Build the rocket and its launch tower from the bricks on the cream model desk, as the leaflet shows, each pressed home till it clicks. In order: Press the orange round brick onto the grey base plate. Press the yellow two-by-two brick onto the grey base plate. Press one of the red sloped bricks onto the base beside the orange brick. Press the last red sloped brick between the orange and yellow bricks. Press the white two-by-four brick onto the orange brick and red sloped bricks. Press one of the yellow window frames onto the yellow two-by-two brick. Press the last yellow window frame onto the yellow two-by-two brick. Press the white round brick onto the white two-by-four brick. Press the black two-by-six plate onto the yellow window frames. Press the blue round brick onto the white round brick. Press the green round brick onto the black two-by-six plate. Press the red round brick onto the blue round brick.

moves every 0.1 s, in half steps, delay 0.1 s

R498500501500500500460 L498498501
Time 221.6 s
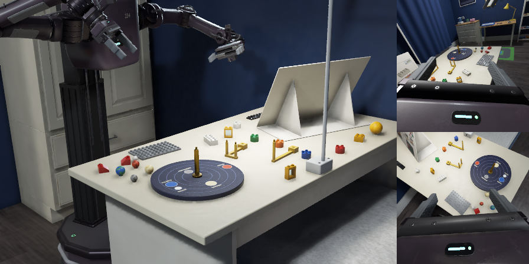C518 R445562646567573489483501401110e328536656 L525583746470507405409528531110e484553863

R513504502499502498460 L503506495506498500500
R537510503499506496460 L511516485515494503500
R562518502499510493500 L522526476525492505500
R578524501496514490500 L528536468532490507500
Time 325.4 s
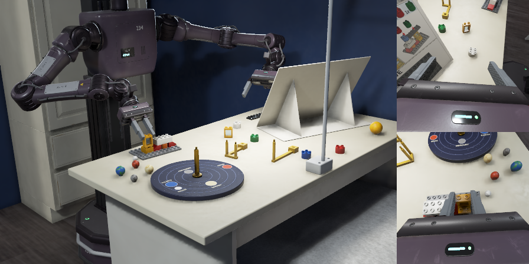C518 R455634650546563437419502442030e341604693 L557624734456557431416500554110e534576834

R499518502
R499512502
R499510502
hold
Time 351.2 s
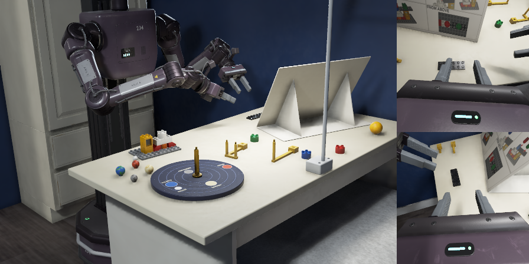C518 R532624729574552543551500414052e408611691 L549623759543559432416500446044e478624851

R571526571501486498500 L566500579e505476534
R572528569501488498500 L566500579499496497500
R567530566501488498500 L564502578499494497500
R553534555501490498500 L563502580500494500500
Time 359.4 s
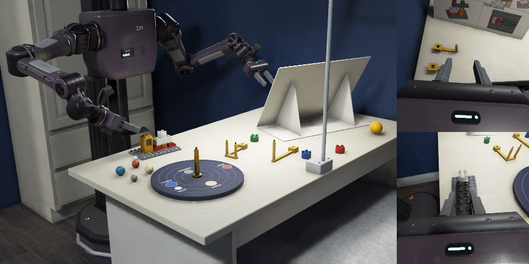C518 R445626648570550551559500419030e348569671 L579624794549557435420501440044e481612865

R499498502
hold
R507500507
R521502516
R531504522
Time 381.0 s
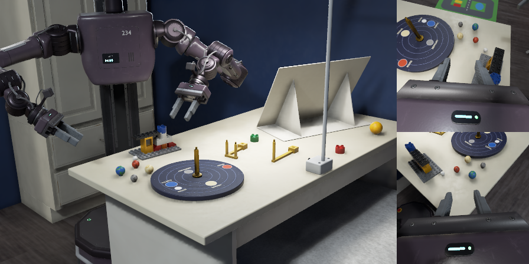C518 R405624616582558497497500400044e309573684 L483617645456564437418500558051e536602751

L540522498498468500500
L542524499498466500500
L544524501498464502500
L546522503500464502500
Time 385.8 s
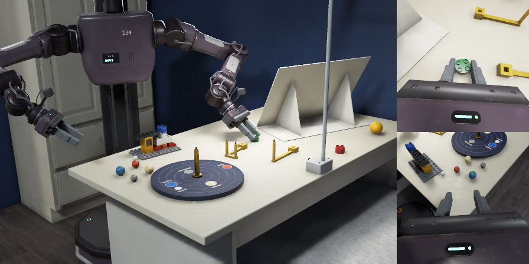C518 R405624616582558497497500400044e309573683 L550647676564564458445500416030e539588782

L500498502
hold
hold
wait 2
L496482500
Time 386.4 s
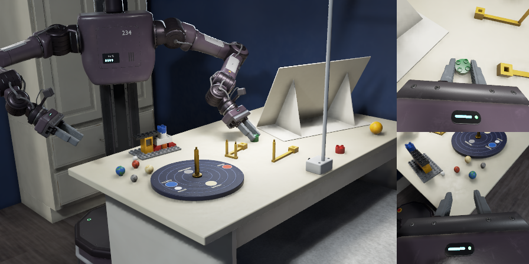C518 R405624616582558497497500400044e309573683 L550647676564565458445501416030e539588783

L490462493498502498500
L475452480496506496500
L456448463496512496500
L441444446494516494500
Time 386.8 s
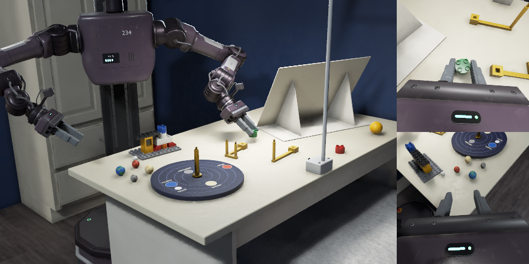C518 R405624616582558497497500400044e309573683 L547640674564563456443500418030e537592783

L430446436493518492500
L426448433493520492500
L424450433491522491500
L422452433491522491500
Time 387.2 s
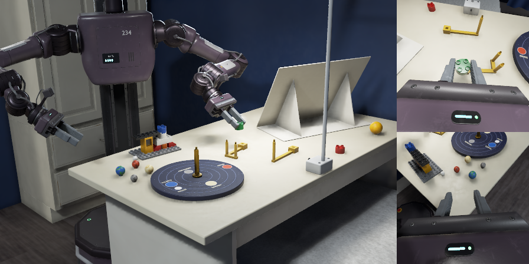C518 R405624616582558497497500400044e309573683 L533629660561557445433501426030e538597771

L424454433490522493500
L418458433490522493500
L416458435490522493500
L411462440490524495500
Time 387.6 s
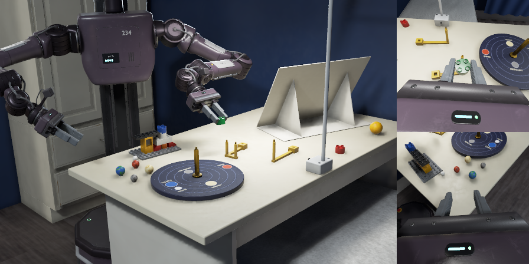C518 R405624616582558497497500400044e309573684 L515619645554550432422500438030e541594753

L403468448492526496500
L396476458494528498500
L394486469496528500500
L392504491498528500500
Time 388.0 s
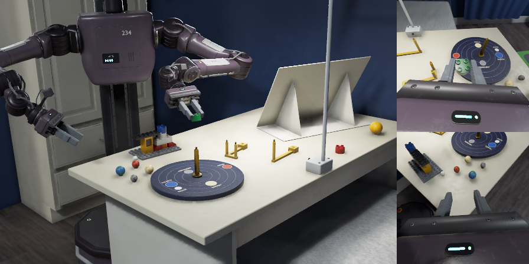C518 R405624616582558497497500400044e309573684 L494612633542544420411500454030e539590735

L393518512500528502500
L398530532504526502500
L405538546510522503500
L412538559514514505500
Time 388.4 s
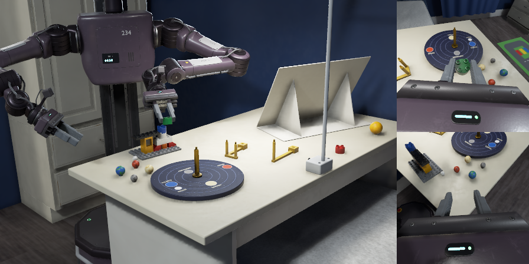C518 R405624616582558497497500400044e309573684 L470616634524544414404500473030e536585723

L422532569516506505500
L439516578518494505500e449588513
L461504580520482505500e441586516
L478506571518478505500
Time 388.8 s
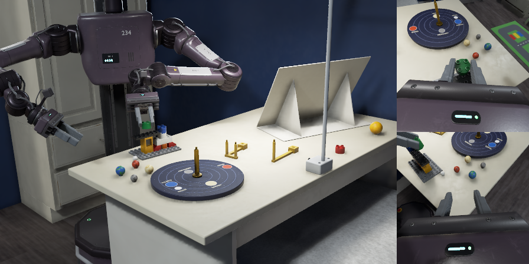C518 R405624616582558497497500400044e309573684 L453622649519555418403499477030e527601724

L487510553514482505500
L494506530508488502500
hold
L502500502
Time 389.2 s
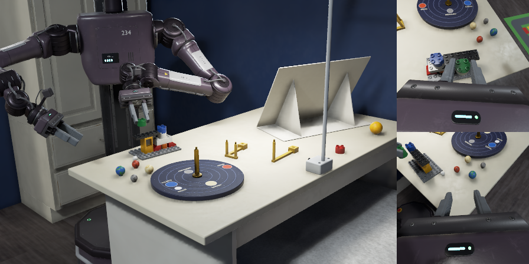C518 R405624616582557497497500400044e309573684 L449624660527564428407499464030e518611725

hold
L502500500
L509502485
L516504469
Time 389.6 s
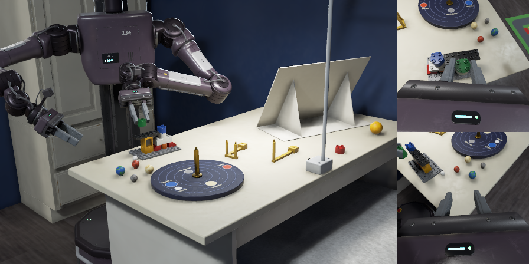C518 R405624616582557497497500400044e309573684 L450624659527564428407499464030e518611725

L518506465502500500500
L516506469
L511510477
L509514487
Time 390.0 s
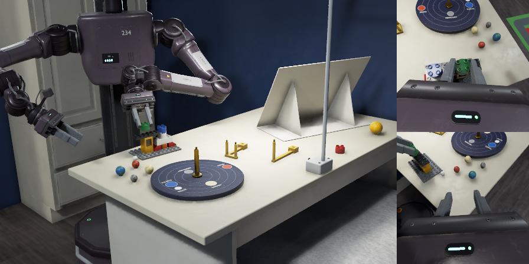C518 R405624616582557497497500400044e309573684 L453626652527565429407500464030e518612726

L504512494
L502508500
L500506502
L500508502
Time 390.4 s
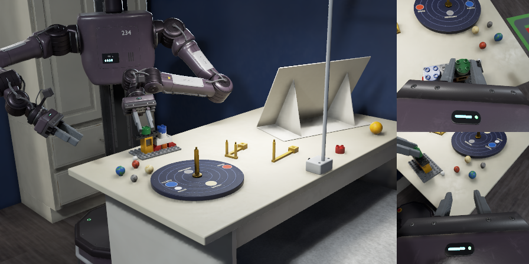C518 R405624616582557497497500400044e309573684 L453628651527565429407500464030e519611726

L502514504
L502522504
L504524506
L504528506
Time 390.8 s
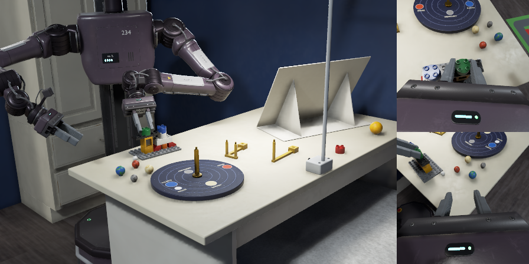C518 R405624616582557497497500400044e309573684 L453629651527563428407499464030e520609725

hold
L504526506
L502516502
L502506500
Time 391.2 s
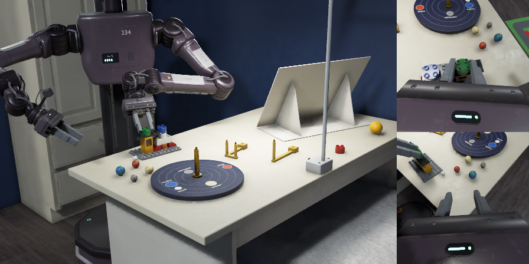C518 R405624616582557497497500400044e309573683 L453629651528562427407499464030e521608725

L502504500
hold
hold
hold
L502504502502500500515
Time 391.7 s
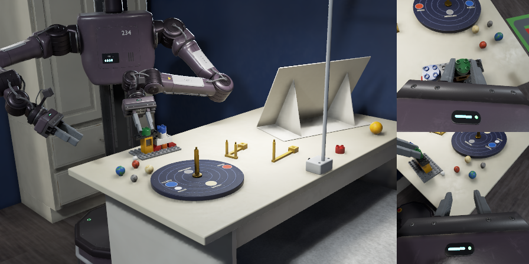C518 R405624616582557497497500400044e309573683 L453629651527564428407499464030e519610726

hold
hold
hold
hold
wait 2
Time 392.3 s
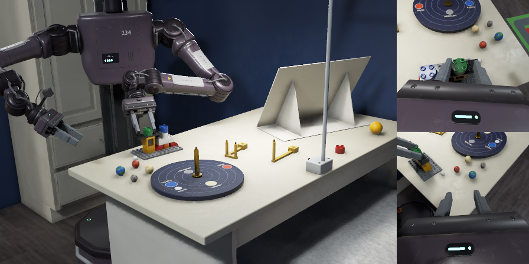C518 R405624616582557497497500400044e309573684 L453629650527564428407500464045e519610726

hold
L504482504500500500506
L510464505
L524450503500496500500
